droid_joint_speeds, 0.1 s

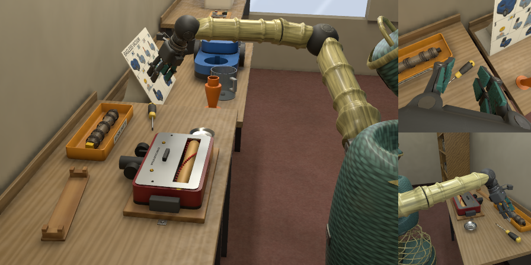R joints 160 65 30 96 88 72 66, 755 -639 132, 47 -28 -83, -68 -72 -14, 52. Torso joints 405. Camera 432 1051 744, 9 -89 -44, -99 -11 2

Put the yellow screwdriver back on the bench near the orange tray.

[-0.05, 0.47, 0.57, 0.55, -0.80, 0.32, -0.32, 0.53, 0.017]
